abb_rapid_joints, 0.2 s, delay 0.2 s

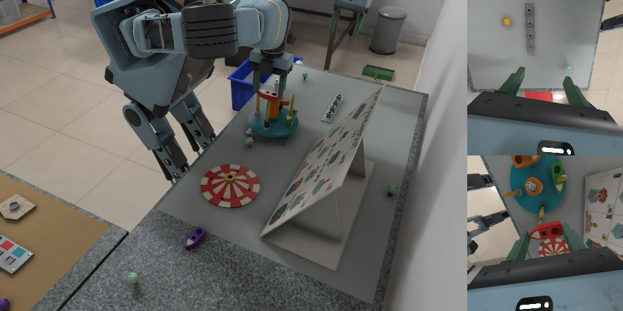R joints 135 27 -107 125 -76 74 4, 353 -79 992, -1 0 -100, 100 0 -1, 65. L joints 128 70 -97 105 -70 89 -66, 449 350 1031, -6 -24 -97, -98 20 0, 77. Torso joints 435. Base. Camera 685 -931 1549, -35 66 -66, 88 47 0
T_ROB_R: MoveAbsJ [135.5,26.9,-106.6,125.2,-76.2,74.1,3.6], vmax, fine, tool0;
T_ROB_R: g_MoveTo 64.6;
T_ROB_L: MoveAbsJ [127.7,69.8,-96.8,105.3,-70.1,89.4,-65.7], vmax, fine, tool0;
T_ROB_L: g_MoveTo 76.6;
Set_torso [435.2];
Set_base [0.0,0.0,0.0];

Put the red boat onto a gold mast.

T_ROB_R: MoveAbsJ [134.5,23.9,-106.8,124.5,-78.2,73.2,5.5], vmax, fine, tool0;
T_ROB_R: g_MoveTo 54.7;
Set_base [-0.1,-0.2,0.0];
